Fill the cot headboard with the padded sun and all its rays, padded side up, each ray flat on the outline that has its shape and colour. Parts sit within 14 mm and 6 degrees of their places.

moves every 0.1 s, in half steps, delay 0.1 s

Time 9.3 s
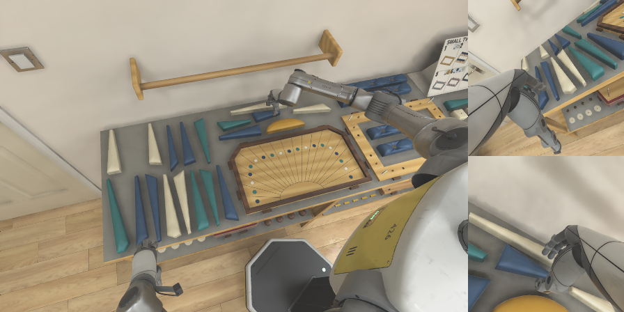C561 R558738449500600500487500599051t513517634i525584635m506584635r489585631e641664391 L448717268500600500536500407104t509510633i525388635m506387635r489387631e468616174

R465516493e458494508
R461524492t500501500i500499500m500498500r500498500e448494509
R468534495t500501500m500499500r500497500e451494505
R486540498500502500500t500507500i500496500m500498500r500494500e461496502
R496538497t500502500i500497500m500497500r500498500e469492504
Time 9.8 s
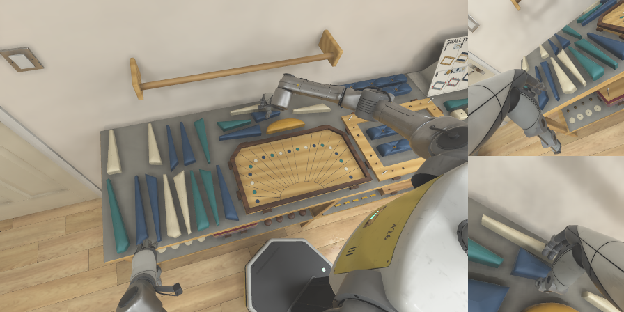C561 R549745448500600500487500599047t513519634i524583635m506582635r489582631e632663393 L448718268500600500536500407104t509510633i525388635m506387635r489387631e468616174

R502530498t501504500i500495500m500495500r500496500e477492505
R504516501t500503500i500495500m500495500r500495500e486496502
R504510501i500495500m500496500e490502499
Rt500499500i500495500m500495500r500495500
R502500498t500505500i500498500m500499500r500499500
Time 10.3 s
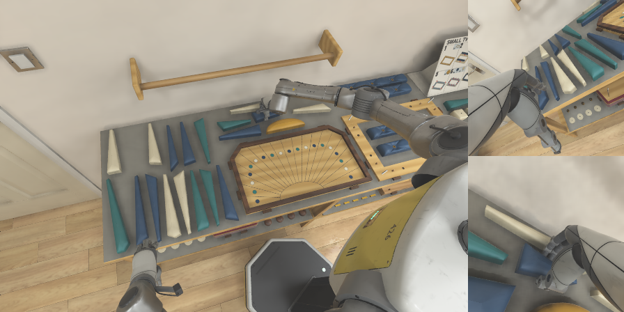C561 R549750448500600500488500599038t514522634i525576636m506576635r489576632e627662394 L448717268500600500536500407104t509510633i525388635m506387635r489387631e468616174

Rt501513498i500495499m500499500r500499500
Rt502521496i499493498m500498499r500498499
R502496498t502519495i499492497m500496498
R502484500t502520495i499488497m500493498
R502466498t501519495
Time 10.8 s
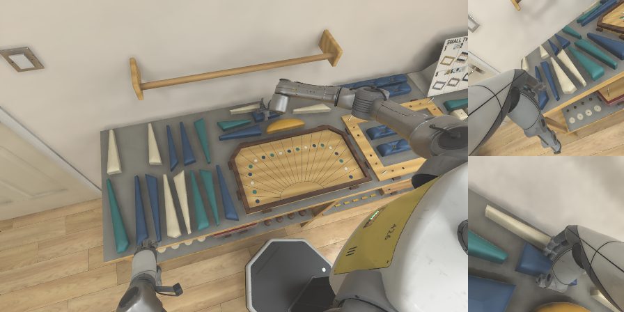C561 R549750448500600500488500599035t514525634i524576635m506576635r489575631e627662394 L448718268500600500536500407104t509510633i525388635m506387635r489387631e468616174

R497444492t501519496
R489432478t501519495
R466444444494502499500t501519495
R444466409490506499500t501519495
R436482386490506499500t501519495
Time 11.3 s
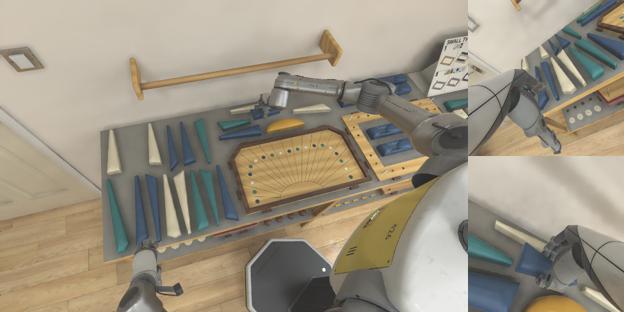C561 R544737440500600498489502599035t514524634i525575635m506575635r489575631e630657397 L448717268500600500536500407104t509510633i525388635m506387635r489387631e468616174

R439488376490506499500t501519495e447510490
R452492372488506498500t501520495e451510489
R465492366488506498500t501520495
R480496362490504499500t501520495e461510488
R490496361490504499500t501520495e463508489
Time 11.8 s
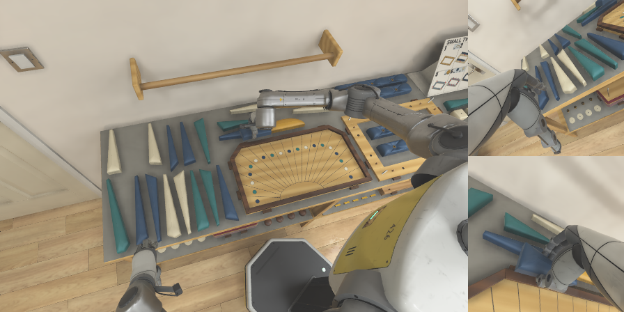C561 R531735406500599489495511599035t514524634i525575635m506575635r489575631e619660394 L448718268500600500536500407104t509510633i525388635m506387635r489387631e468616174

R502498363490504499500t501520495e465502493
R512500360490504499500t501520495e460494496
R522500362492504499500t501520495r500498500e456490496
R528498363492504499500t501520495e446482496
R530500365492502499500t501520495e438482493
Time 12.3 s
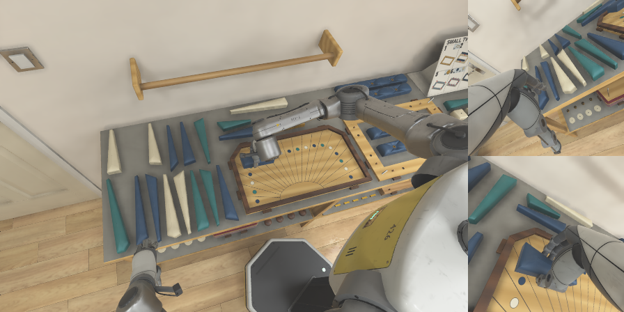C561 R533735370499599483499517599035t514524634i525575635m506575635r489575631e611660393 L448718268500600500536500407104t509510633i525388635m506387635r489387631e468616174

R529500371492502497500t501519495r500497499e427480487
R525500386492502497500t501519495e428486481
R522500406494502497500t501520495e434486480
R516500432494502499500t501520495r500498500e454494483
R511498453t501520495e474504484
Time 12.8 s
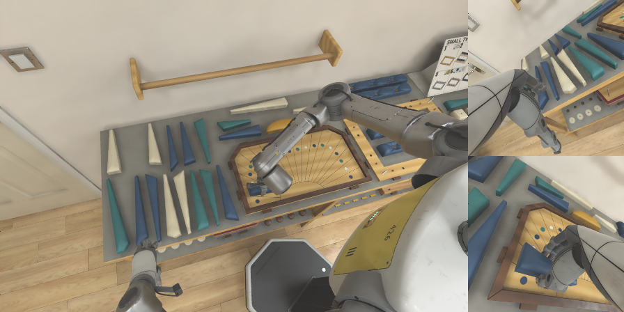C561 R539735340499598478501522598035t514524634i525575635m506575635r489574631e594656389 L448718268500600500536500407104t509510633i525388635m506387635r489387631e468616174

R507498477t501520495
Rt501520495r500497499
Rt501520495
Rt501520495
R502502498t501520495
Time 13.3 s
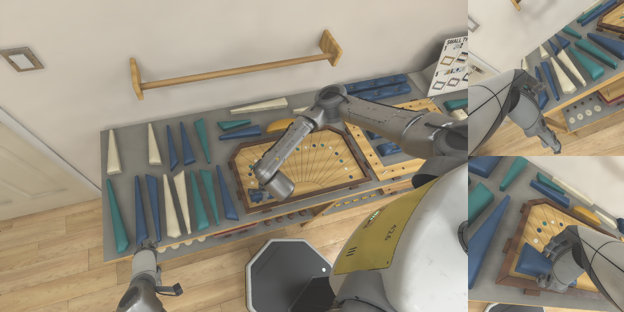C561 R540735336499597477501523597035t514524634i525575635m506575635r489574631e591657387 L448717268500600500536500407104t509510633i525388635m506387635r489387631e468616174

R504514499500496498500t501520495
R504528501498492498500t501519496i499489498r500498500
R504534501t501518496i499490498
R504536501500498500500t501518496m500495498
R502532498t501517497
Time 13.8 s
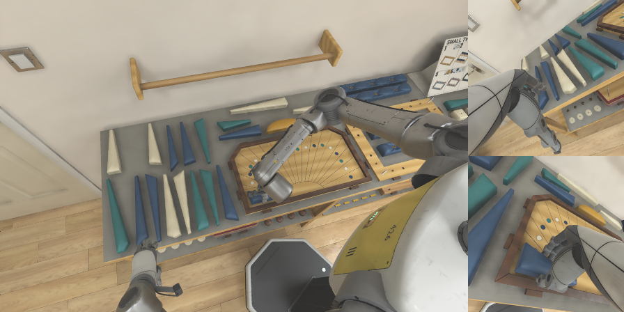C561 R540741336501597476498524597035t514524634i525575636m506575635r489575632e591658386 L448718268500600500536500407104t509510633i525388635m506387635r489387631e468616174

R500524498t500512498i499493499m500496499
R498514498t500504500i500498500m500499500r500499500
R498508498t500500499i500501500m500501500r500501500
hold
Rt500500499i500501500m500501500r500501500
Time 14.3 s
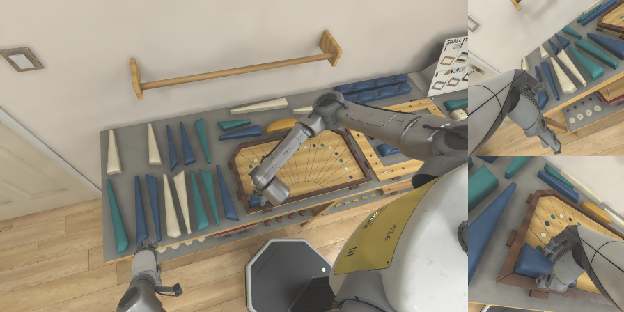C561 R539747335501597476498524597038t514522634i525576636m507576635r489575632e591661384 L448718268500600500536500407104t509510633i525388635m506387635r489387631e468616174

R504496501498502502500t500499500i500501500m500501500r500502500
R502494500496504501500t500497500i500503500m500503500r500503500
R500494500496508499500t499494501i500507500m500507500r500508500
R498494498496510499500t499496501i500506500m500506500
R499494496494510501500t500499500
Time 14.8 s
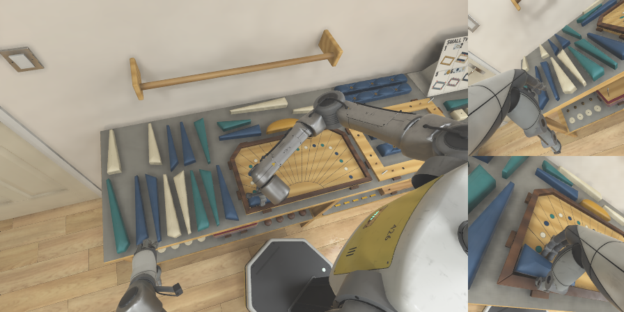C561 R539746335500597474502526597047t513518634i525582636m507581635r489581632e592661384 L448717268500600500536500407104t509510633i525388635m506387635r489387631e468616174

R499494496496508501500
R499496494
R497498490
R497498490
R499498494i500499500
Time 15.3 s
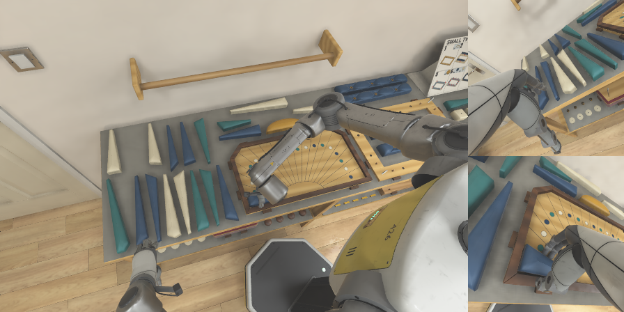C561 R538745333498596472506528596049t513519634i525584636m507583635r489584632e591662384 L448718268500600500536500407104t509510633i525388635m506387635r489387631e468616174

R500498498
hold
hold
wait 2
R502484500
R501466504
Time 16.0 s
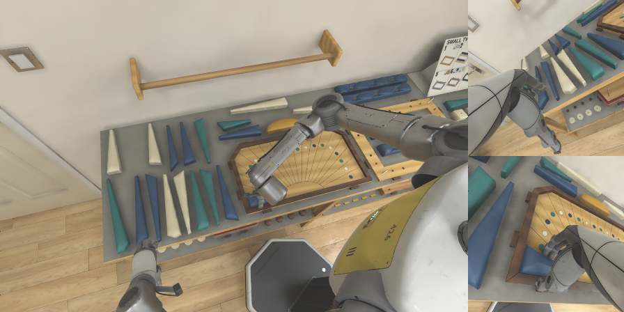C561 R537745333498596472506528596049t513519634i525583636m507584635r489584632e591662383 L448718268500600500536500407104t509510633i525388635m506387635r489387631e468616174

R497452522
R491450545502498500500
R481464578506494499500e511458534
R470482609508492499500
R466496624510494499500
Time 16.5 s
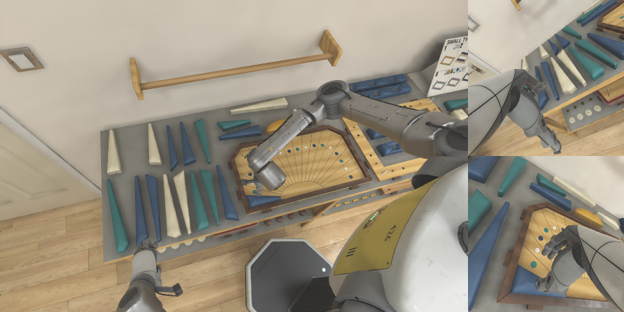C561 R534734345499597475504525597049t513518634i525583636m507584635r489584632e592654389 L448718268500600500536500407104t509510633i525388635m506387635r489387631e468616174

R463502628512494500500
R463504628512492502500
R463504628512492502500
R463504628512492502500
R463506628512492504500
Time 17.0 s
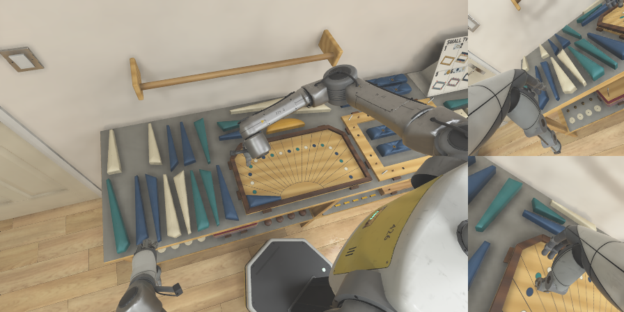C561 R524736380502599484497516599049t513518634i525583636m507584635r489584632e594644396 L448718268500600500536500407104t509510633i525388635m506387635r489387631e468616174

R465506628512492504500e496492501
R465506628512492504500e488498496
R466504624512494504500e481502491
R465504618512494504500e474506484
R471504603512494504500
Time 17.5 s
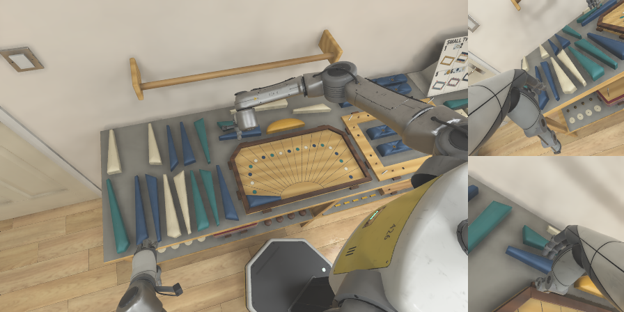C561 R513737414501600493490507599049t513518634i525583636m507584635r489584632e592641396 L448717268500600500536500407104t509510633i525388635m506387635r489387631e468616174

R477504586510494503500
R485504562508496503500
R490502541506498503500
R495500518
R501500504
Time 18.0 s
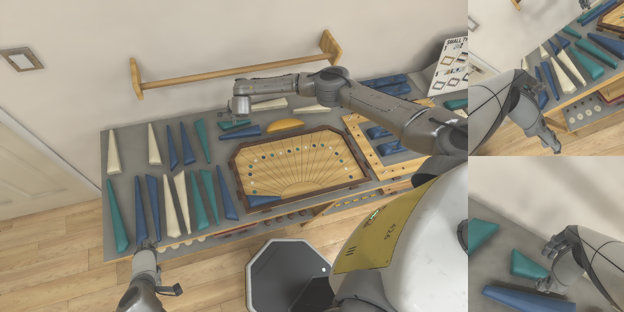C561 R508738433500600498487502599049t513518634i525583636m507584635r489584632e586642392 L448718268500600500536500407104t509510633i525388635m506387635r489387631e468616174

hold
hold
hold
hold
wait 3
R504510499502500500500t500501500i500498499r500498500
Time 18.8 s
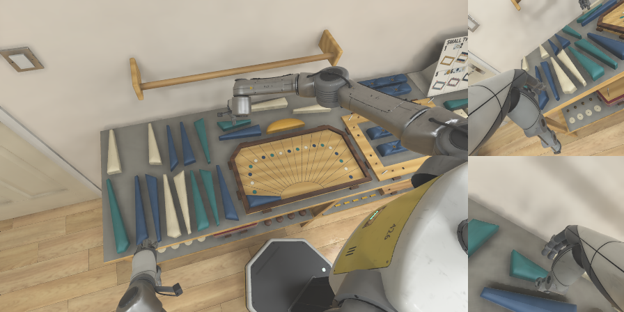C561 R508739433500600499487501599049t513518634i525583636m507584635r489584632e586643392 L448718268500600500536500407104t509510633i525388635m506387635r489387631e468616174

R504524499t500506499i500495499m500498499r500496500
R502536498t500503501i500497500m500497500
R502540500t500502500i500499500m500499500r500496499
R502536498t500506500i500496500m500497500r500495499
R504528501t500502500i500497500m500498500r500497500
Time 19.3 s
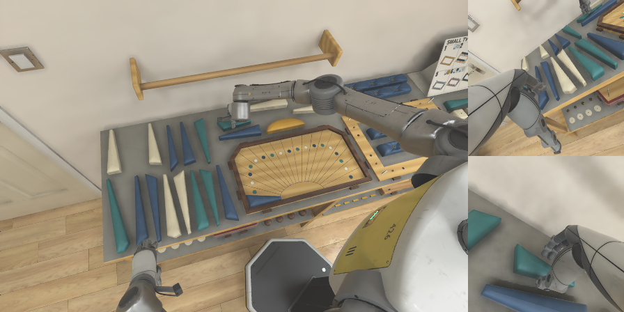C561 R508747433500600500487501599042t514522634i525579635m507581635r489579631e583647388 L448718268500600500536500407104t509510633i525388635m506387635r489387631e468616174

R504518499t501503500i500496500m500495500r500495500
Rt500498500i500501500m500495500r500495500
R504500499i500501500m500495500r500495500
Rm500495500r500501500
Rm500495500
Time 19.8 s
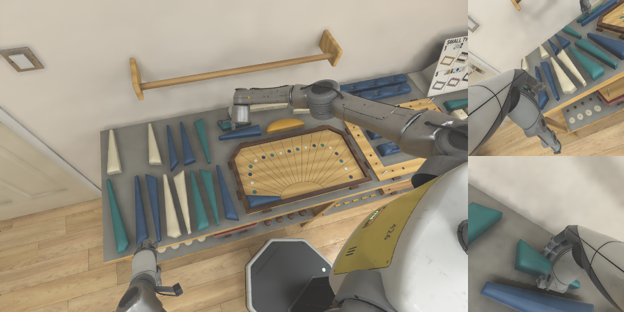C561 R508751433500600500487500599037t514523634i525577635m507575635r489573631e581650385 L448718268500600500536500407104t509510633i525388635m506387635r489387631e468616174

Rm500495500
Rt500506499i500497499m500500499r500499500
Rt501514498i499493499m500499499
Rt502521496i499490498m500497498r500497499
Rt501517496m500494498
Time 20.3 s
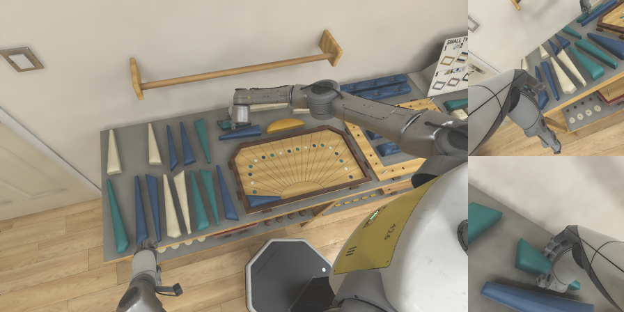C561 R508751433500600500487500599033t515526634i525575635m507574635r489574631e581650385 L448718268500600500536500407104t509510633i525388635m506387635r489387631e468616174

Rt501517496i499490498m500491498r500498500
R504496501t501516496
Rt501516496
Rt501517496m499492497r500498499
R502490498t501517496
R502476498t501517496
R504460499t501517496r500499500
R506448499t500517496
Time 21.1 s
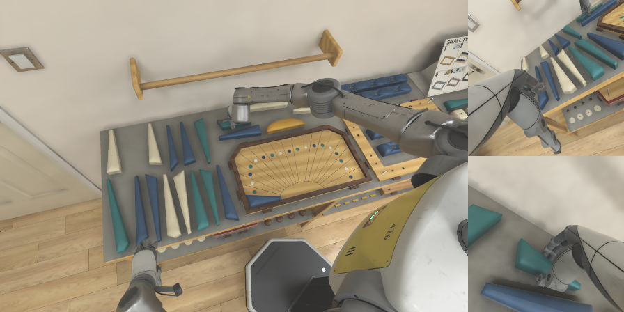C561 R508748433500600500486500599032t515526634i524574635m506573635r489572631e582649387 L448718268500600500536500407104t509510633i525388635m506387635r489387631e468616174

R504446499t500517496
R502452500t500517496
R504470501t500517496
R502486498t500517496i500491498
Rt500517496
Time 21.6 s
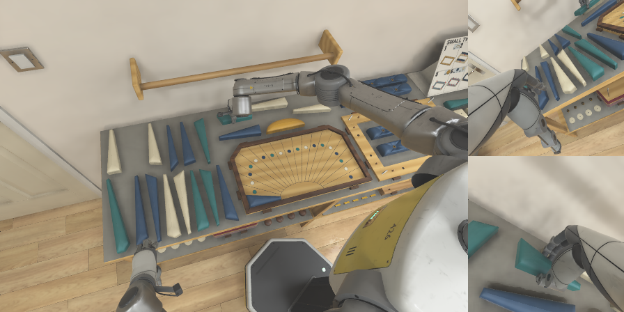C561 R508737433500600500487500599032t515526634i524574635m506573635r489572631e586641393 L448717268500600500536500407104t509510633i525388635m506387635r489387631e468616174

Rt500517496
Rt500517496
Rt500517496
Rt500517496e480482497
Rt500517496e468466495
Rt499517496e463462493
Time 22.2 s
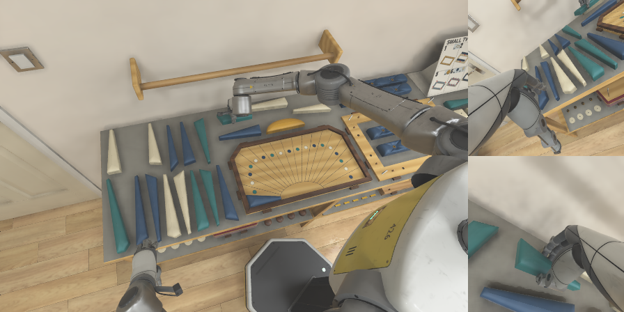C561 R508737433500600500486500599032t515526634i525574635m506573635r489572631e585639393 L448717268500600500536500407104t509510633i525388635m506387635r489387631e468616174

Rt499517496e463466489
Rt499517496e464470487
Rt499518496e464472485
Rt499518496e462476482
Rt499518496e462480480
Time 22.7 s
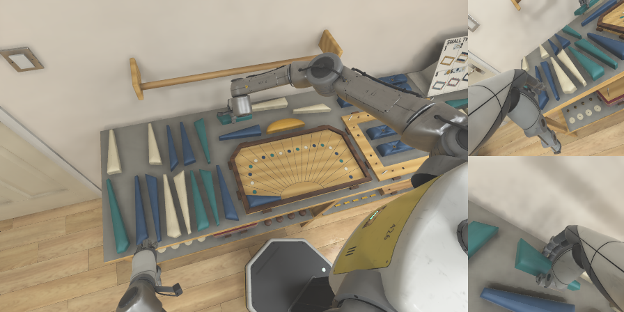C561 R508737433500600500487500599032t515526634i525574635m506573635r489572631e576629391 L448718268500600500536500407104t509510633i525388635m506387635r489387631e468616174

Rt499518496e465482479
Rt499518496e465484477
Rt499518496e465486475
Rt499518496
Rt499518496
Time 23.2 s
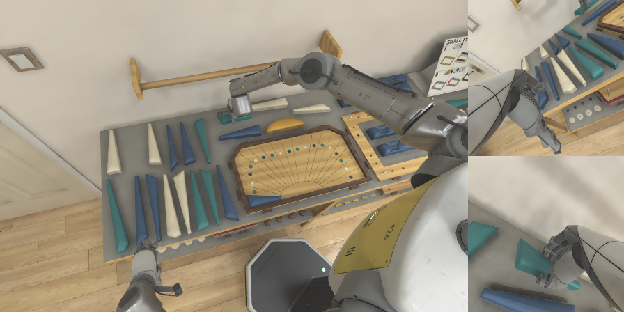C561 R508737433500600500487500599032t514526634i525574635m506573635r489572631e567622386 L448718268500600500536500407104t509510633i525388635m506387635r489387631e468616174

Rt499518495
Rt499518495
Rt499518495
R504498499t498518496
R508498489t498518496
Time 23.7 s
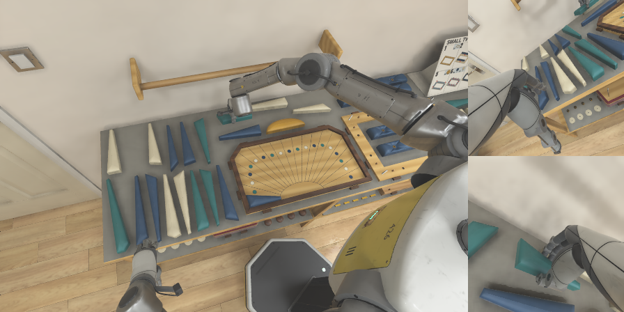C561 R508737433500600500487500599032t515526634i525574635m506573635r489572631e566622386 L448717268500600500536500407104t509510633i525388635m506387635r489387631e468616174

R514496476498502500500t498518496
R520494456494506499500t498518495e508490511
R525494439490508499500t498518495e519488519
R534496418488510498500t498518495e531488525
R541494401484512498500t498518496e529488524
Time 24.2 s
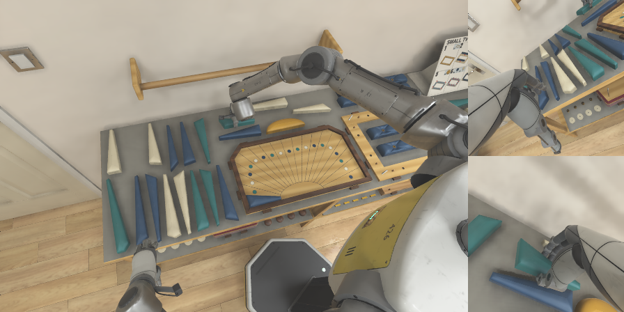C561 R511736424500600496490504599032t515526634i525574635m506573635r489572631e568618388 L448718268500600500536500407104t509510633i525388635m506387635r489387631e468616174

R544492389482516499500t498518496
R546494381482516499500t498518496
R546496377482516499500t498518495
R548496380480516499500t498518495
R550498380480516499500t498518495m500493498
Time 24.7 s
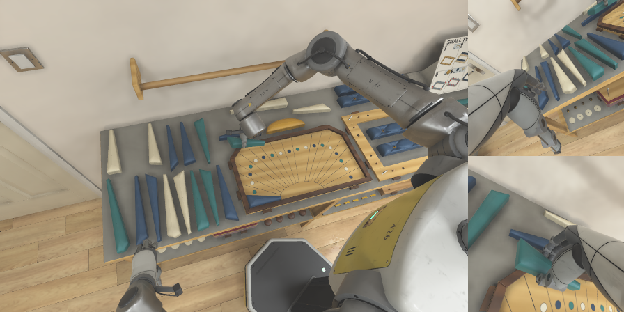C561 R522735394498598482503518598032t514526634i525574635m506573635r489572631e572611391 L448718268500600500536500407104t509510633i525388635m506387635r489387631e468616174

R552498380480516499500t498518496
R550500380480516501500t498518496
R547500386482514501500t497517495e491510493
R543502397484512500500t497518495
R537500414486512500500t497518495
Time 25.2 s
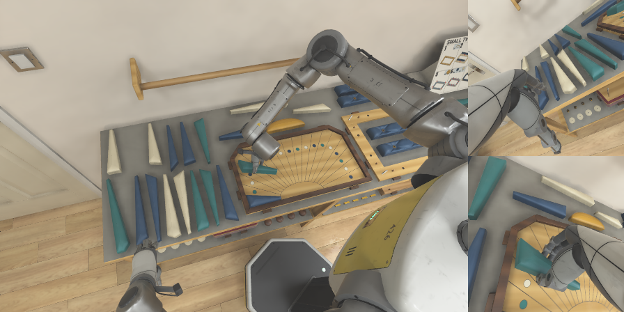C561 R533735363493594467516534593032t514526634i525574635m507573636r489572631e571611391 L448717268500600500536500407104t509510633i525388635m506387635r489387631e468616174

R528500435490508501500t497517496
R521500455492506501500t497517496
R514500474t497517496
Rt497518495
Rt497518495
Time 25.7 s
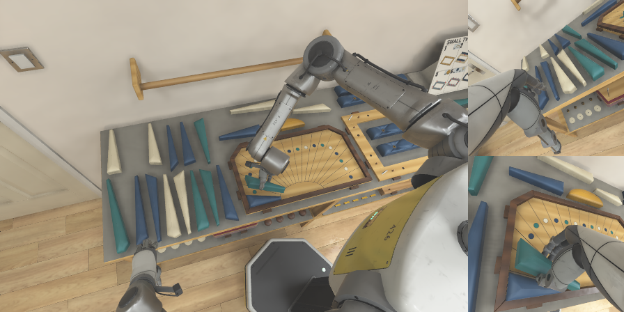C561 R539735347490591460523541588032t515526634i525574635m507573636r489572631e570614390 L448718268500600500536500407104t509510633i525388635m506387635r489387631e468616174

Rt497518495
Rt497517495
Rt497517495
Rt497517496i499491498
R502500500t497517496
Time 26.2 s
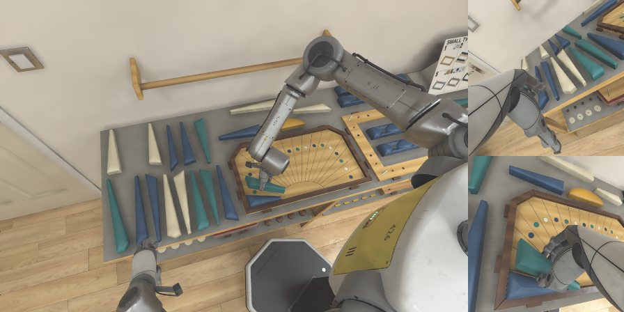C561 R539735347490591460523541588032t514526634i525574635m507573636r489572631e570614390 L448718268500600500536500407104t509510633i525388635m506387635r489387631e468616174

Rt497517496
Rt497518496
Rt497518496
Rt497518496
R504502501500498502500t496518495
R502516500501492504500t496518495
R502528500501488506500t496516496
R502536500501492504500t496515496i499492498r500500501
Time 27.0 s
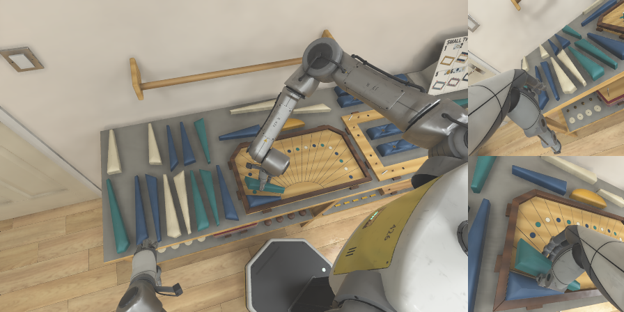C561 R539737347490591460518541589032t515526634i525574635m507573636r489572631e570616389 L448718268500600500536500407104t509510633i525388635m506387635r489387631e468616174

R502536500t496515496
R500530498t496514497m500494498r500499500
R498522500t497509498i500495499m500496499
R500514498t499502500i500499500m500499500r500500499
R500506498t500500499i500501500m500501500r500501500
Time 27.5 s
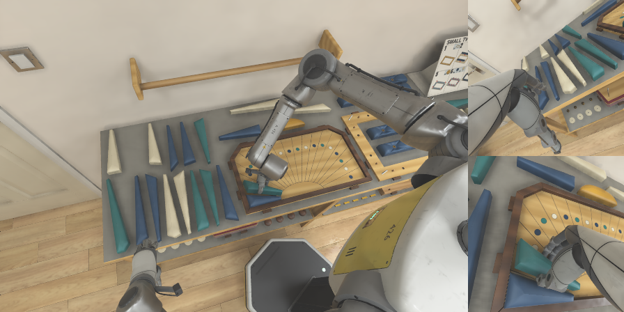C561 R539746347490591460516541590032t514525634i525574635m507573636r489572632e569623388 L448718268500600500536500407104t509510633i525388635m506387635r489387631e468616174

R500500500t500500499
R502496500t500500499i500501500m500501500r500502500
R502494500498502500500t500499500i500501500m500501500r500502500
R502492500496506501500t499497501i500504500m500504500r500504500
R500492500494514501500t499495501i500506500m500508500r500508500
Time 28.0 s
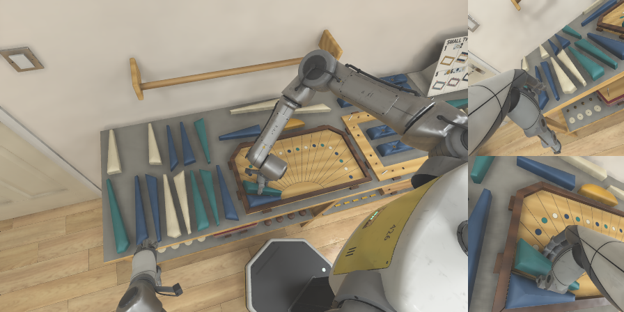C561 R538746347489591460517542589036t514523633i525576635m507575636r489575631e569623388 L448718268500600500536500407104t509510633i525388635m506387635r489387631e468616174

R498492500492518499500t499497500
R496492499492514499500t500499500m500504499
R497494495494508499500e502496502
R497496492
R495496489
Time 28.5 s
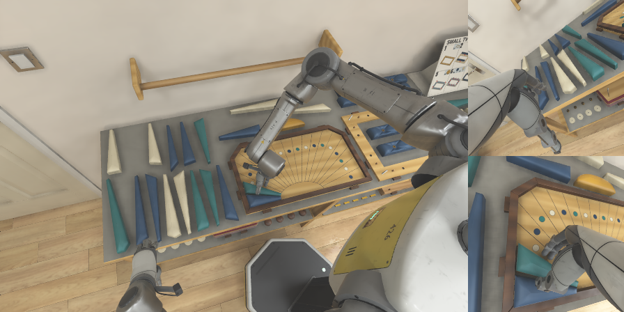C561 R537744346485588456527547584046t513520634i525582635m507582635r489582631e572623389 L448717268500600500536500407104t509510633i525388635m506387635r489387631e468616174

R495498489
R497498493
hold
hold
R504484503
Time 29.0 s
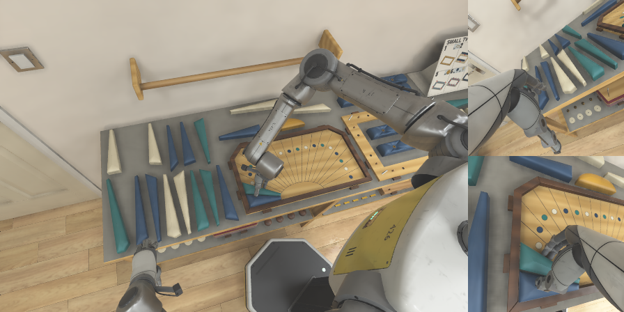C561 R535744344485588456527547584046t513520634i525582635m507582635r489582631e570623388 L448718268500600500536500407104t509510633i525388635m506387635r489387631e468616174

R505468505
R515456520502498500500
R529456539504494499500m500499500
R545466567507490497500
R562484590508488497500
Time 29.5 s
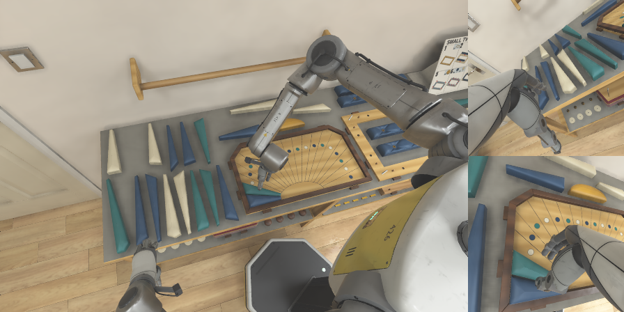C561 R539735350487590458525544586046t513520634i525582635m507582635r489582631e573615392 L448718268500600500536500407104t509510633i525388635m506387635r489387631e468616174

R570496603510486497500e554466534
R574502606513484496500m500501500e558474533
R574502606513484496500t500501500i500499500m500500501e579490538
R574502606512484498500e589492539
R577502608514484498500m500499500e598496536
